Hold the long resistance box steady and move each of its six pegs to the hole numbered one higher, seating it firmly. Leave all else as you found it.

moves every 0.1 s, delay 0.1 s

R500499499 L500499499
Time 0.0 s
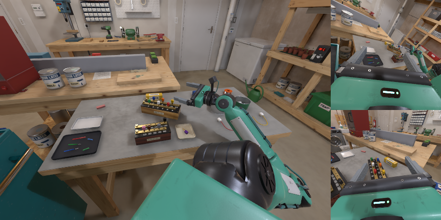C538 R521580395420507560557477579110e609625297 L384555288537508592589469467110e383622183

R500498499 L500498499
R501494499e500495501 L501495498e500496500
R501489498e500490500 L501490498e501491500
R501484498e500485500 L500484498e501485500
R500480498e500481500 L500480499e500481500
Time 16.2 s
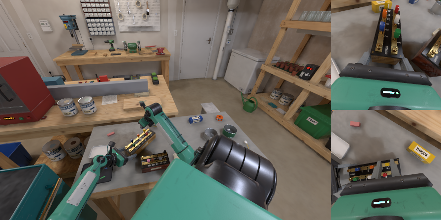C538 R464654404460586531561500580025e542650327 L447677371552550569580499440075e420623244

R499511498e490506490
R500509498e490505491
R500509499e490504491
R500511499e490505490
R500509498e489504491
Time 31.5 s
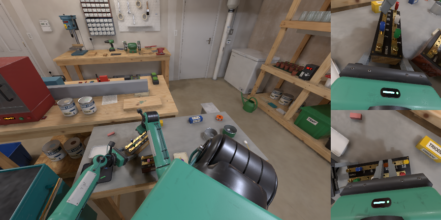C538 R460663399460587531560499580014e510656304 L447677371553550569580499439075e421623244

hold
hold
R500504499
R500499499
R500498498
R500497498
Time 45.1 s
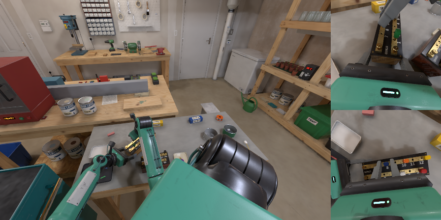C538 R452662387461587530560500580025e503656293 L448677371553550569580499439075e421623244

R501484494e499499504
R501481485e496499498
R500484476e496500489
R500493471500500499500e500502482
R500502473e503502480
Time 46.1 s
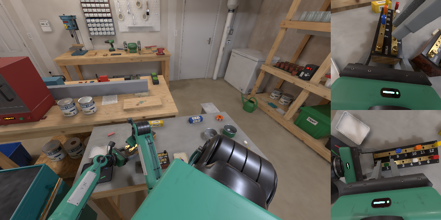C538 R452661374462588529560500580025e504657283 L448677371553550569580499439075e421623244

R500504499
hold
hold
hold
R501499499500500500475
hold
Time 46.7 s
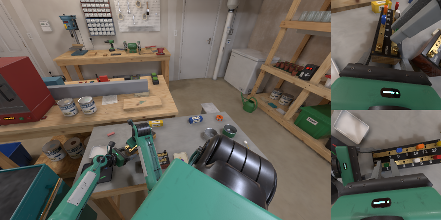C538 R452663374462588529560500580024e505657282 L448677371553550569580499439075e421623244

hold
hold
R500497498501498500500
R500496498501494500500
R500492498500492500500
R500489498
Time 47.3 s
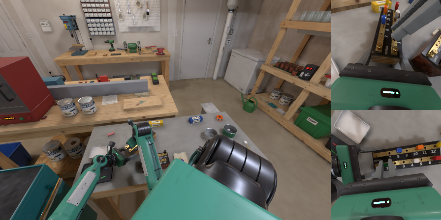C538 R452662374461588527556499583014e506657284 L448677371553550569580499439075e421623244

R502488501
R505491505500503500500
R509495509500505500500e500500508
R510498512500506500500e502500508
R509501510501505500500e502500506
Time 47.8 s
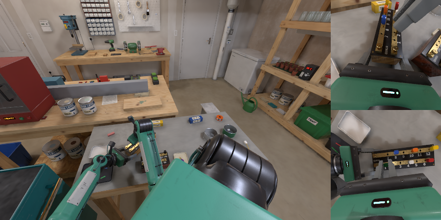C538 R455659377461588527558500582014e505657288 L448677371553550569580499439075e421623244

R505501505
hold
R501499499
hold
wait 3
R500501499
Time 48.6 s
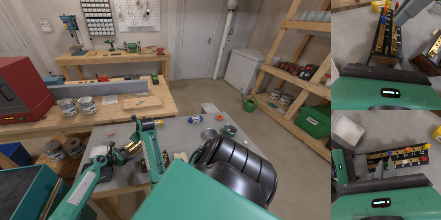C538 R457659379462588529560499580014e506657288 L448677371553550569580499439075e421623244

R500504499
R501507499
R501508499
R500511498
R500512498
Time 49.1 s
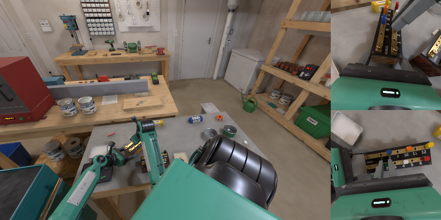C538 R457663380462588529560500580014e507658287 L448677371553550569580499439075e421623244

R500510498
hold
R500510499
hold
R500509499
R500504499
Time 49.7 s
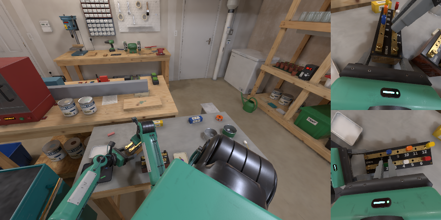C538 R456663380461587530560499580014e507658287 L447677372553550569580499440075e421623245

R500499499
R500498498
R500497498
hold
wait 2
R501497498500500500511
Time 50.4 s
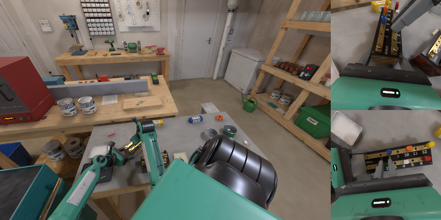C538 R457663379462588529561499580014e506657286 L448677371553550569579499439075e421623244

hold
hold
R500499499
R500495499
R500487499e498499508
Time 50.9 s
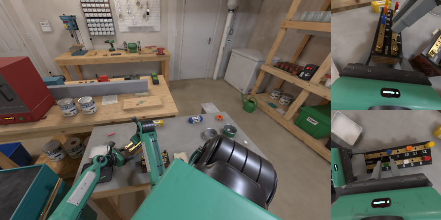C538 R457663379462588529561500580025e506657287 L448677371553550569579499439075e421623244

R501482499500496500500
R502481501500490500500
R503484504500484500500
R505487506499481501500
R506491508499481501517
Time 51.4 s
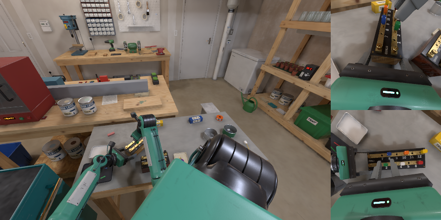C538 R457655380459588524550499587025e507657294 L448677371553550569580499439075e421623244

R507492509500481500500
R508494511500481500519e514496532
R509496512500481500500
R510497514500481501517e520494533
R510498515500480501500e531492537
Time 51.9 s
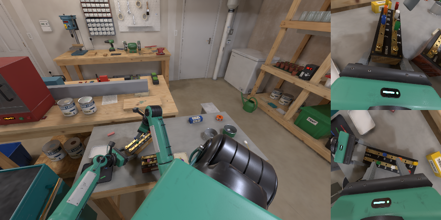C538 R461652387452588506513500599070e515654313 L448677371553550569579499439075e421623244

R512500515500480500517e541489540
R512502515500481500500e543486540
R512504515500481501517e542483538
R512505515500481501500e540480537
R511507515500481501500e537477536
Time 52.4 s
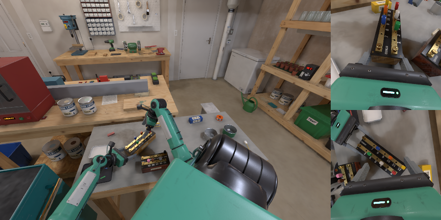C538 R467654396452587488477501597110e537647333 L447677371553550569579499439075e420623244

R511509514500481501500e533474534
R511511513500481501500e528472532
R510512512500481500500e521472529
R509514510500481500500e508479523
R508516508501481501500e497485517
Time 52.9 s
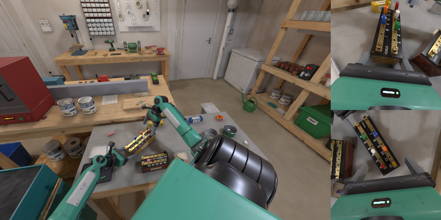C538 R472660403459587472445501583110e550634348 L447677371553550569579499439075e420623243

R506518506501481501500
R505519504500481500500
R503522501500485500500
R500525498500491500500
R499523496501496500500
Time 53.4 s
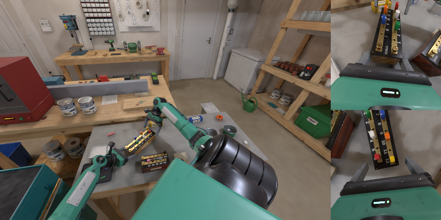C538 R474672406469586460422500562110e546630352 L447677371553550569579499439075e420623243

R499516496
R499508497
R499502498
hold
hold
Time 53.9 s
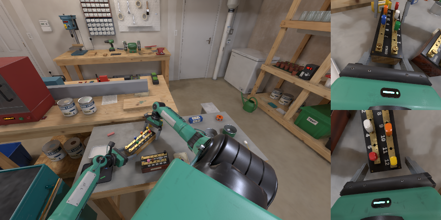C538 R474678405470587460420500561110e545631351 L447677371553550569579499439075e420623244

R501499498500500500460 L500499498500500501535
R501499498500500500460
R500498498500500500460
R500498499500500500473
hold
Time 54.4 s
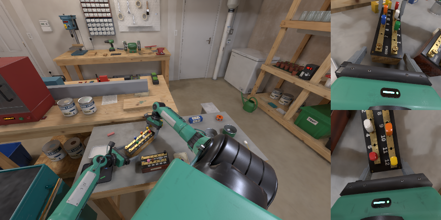C538 R474678405470587460420500561075e545631351 L447677371553550569579500439110e420623244

hold
R502498498500502500500 L498495495
R507498496500505500500 L493488489
R514498495500510500500 L489478484501500500500
R522498495500515500500 L487469480
R527498494500517500500 L489462482
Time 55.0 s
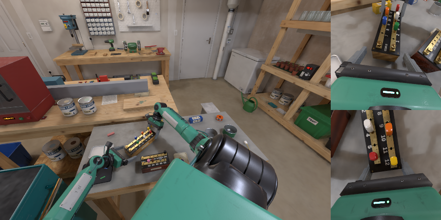C538 R478678404466587463427500568075e552634347 L444671366552550569580500439110e410622236

R528498494500517500500 L493458486
R527498494500517500500 L496460491
R526498493500518500500 L496467493
R525499492500517500500 L497476494
R525499492501517500500 L497484494
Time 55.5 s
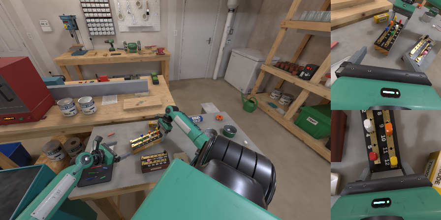C538 R492678402456586476453500589075e566639335 L440653361552550569580501439110e398615232

R524499492501518500500 L499491496
R523499491501518500500 L500495498
R522499491500517500500
R521499491501517500500
R519499491501517500500
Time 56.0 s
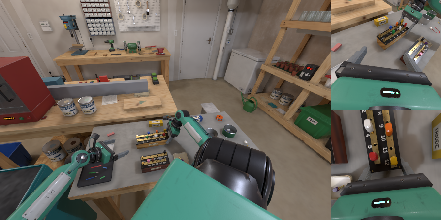C538 R503678398451587490481500598075e574643323 L439650361552550569579500439110e396614231

R519499491501517500500
R518499491501518500500
R518499491501518500500
R515499492501516500500
R512499493501513500500
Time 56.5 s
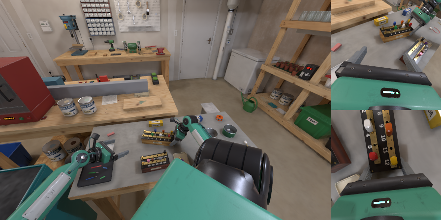C538 R512678394451587507514500599075e578647308 L439650361552550569579500439110e396614231

R508499495501509500500
R505499497501506500500
R502499498
R501499498
hold
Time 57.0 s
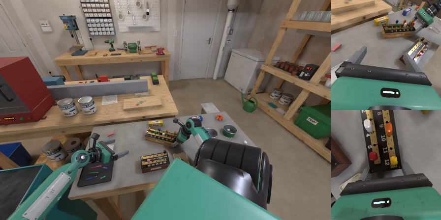C538 R516678393452587514529500596075e578649301 L439650361552550569579500439110e396614232

hold
R501499498501500500535
hold
hold
hold
hold
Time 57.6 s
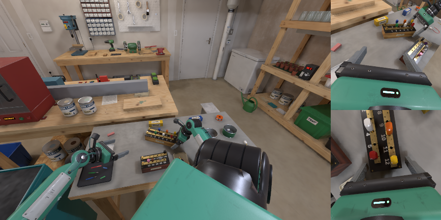C538 R517678392452587515530500596110e578649301 L439650361552550569579500439110e396614232

hold
R502493498
R506483497
R510470496
R512460495e513491508
R511455495e513490511
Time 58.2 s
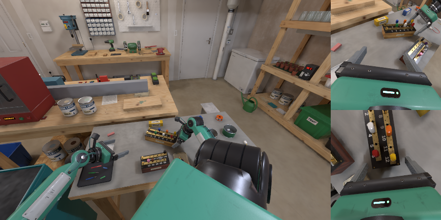C538 R519672392452587515529500596110e580648301 L439650361552550569579500439110e396614232

R508453496e510490515
R506456497e506492517
R504463498e505493516
R503473497
R502483498
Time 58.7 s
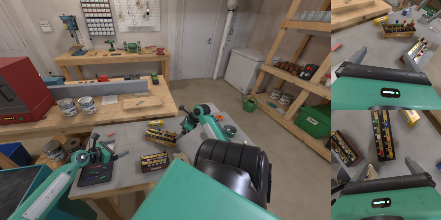C538 R523650391453587515530499596110e585643307 L439650361552550569579500439110e396614232

R502490498
hold
hold
hold
hold
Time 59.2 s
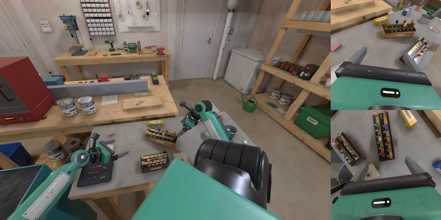C538 R523645390453587515529500596110e585642309 L439650361552550569579500439110e396614232

hold
hold
hold
hold
hold
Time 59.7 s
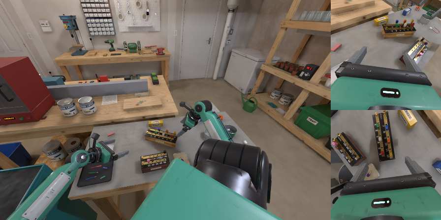C538 R523645390453587515529500596110e585642309 L439650361552550569579500439110e396614232

hold
hold
hold
hold
hold
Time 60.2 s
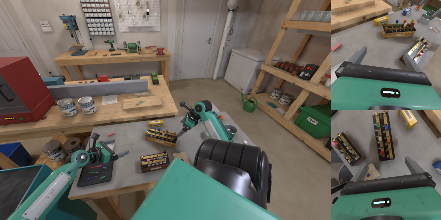C538 R523645390453587515529500596110e585642309 L439650361552550569579500439110e396614232

done
